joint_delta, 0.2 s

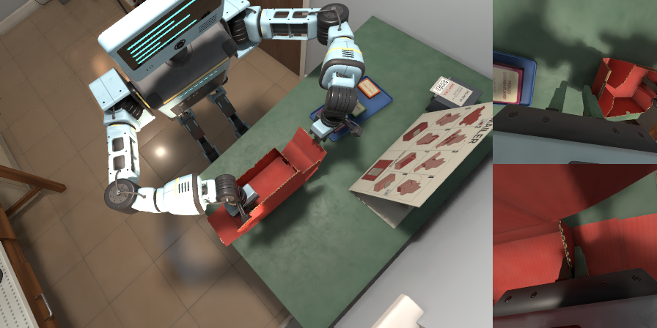R joints 120 30 -98 94 78 -69 64, 594 -109 19, 28 12 -95, 6 -99 -11, 2. L joints 127 44 -88 88 104 -86 48, 571 218 124, 1 -23 -97, 5 -97 23, 30. Torso joints 367. Base. Camera 797 -93 966, -36 7 -93, 58 80 -16

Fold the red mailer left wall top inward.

R511473487484498464504498 L520438485463502494527501 B500500500
